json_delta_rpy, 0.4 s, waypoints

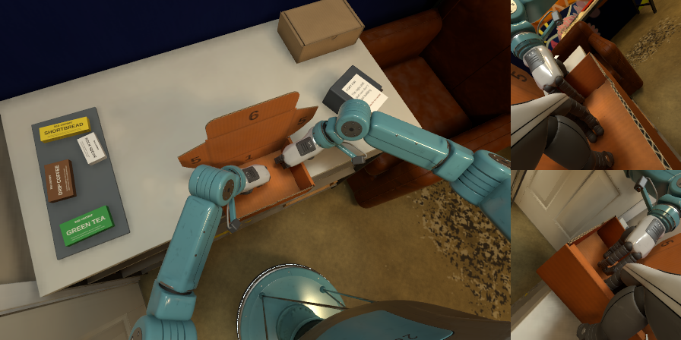R 513 -122 773, 18 -5 -98, 2 100 -5, 20, tips 15 23 124, 21 59 126, 4 58 126. L 493 8 768, 7 4 -100, -13 99 3, 26, tips 15 -26 125, 21 -67 125, 4 -66 125. Base. Camera 345 124 1454, 25 -20 -95, -43 -90 8

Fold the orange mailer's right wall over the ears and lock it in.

{"right": {"position": {"x": 1.6, "y": -3.2, "z": -1.8}, "rotation": {"roll": -0.1, "pitch": 0.2, "yaw": -0.1}, "grip": 0.00, "thumb": {"thumb_x": 4.2, "thumb_y": 38.9, "thumb_z": -15.2}, "index": {"index_x": -2.1, "index_y": -24.8, "index_z": -12.5}, "middle": {"middle_x": 0.9, "middle_y": -14.6, "middle_z": -7.5}}, "left": {"position": {"x": -2.1, "y": 2.6, "z": -16.7}, "rotation": {"roll": 1.8, "pitch": 0.4, "yaw": 0.1}, "grip": 0.38, "thumb": {"thumb_x": -0.2, "thumb_y": -0.2, "thumb_z": 0.0}, "index": {"index_x": 1.0, "index_y": -22.0, "index_z": 2.0}, "middle": {"middle_x": 0.0, "middle_y": -0.4, "middle_z": -0.2}}, "base": {"forward": 0.0, "left": -0.2, "turn_left": 0.0}}
